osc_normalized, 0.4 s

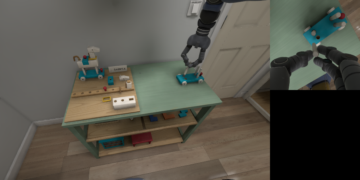R 743 -356 173, 0 1 -100, -52 -86 -1, 2, tips 0 -14 177, 15 14 179, -15 7 177. Camera 136 -8 590, 68 -1 -73, -2 -100 0

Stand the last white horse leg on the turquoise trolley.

[0.030, -0.083, 0.008, 0.000, 0.000, 0.000, 1.00, 0.000, 0.000, 0.000, 0.000, 0.000, 0.000, 0.000, 0.000, 0.000]
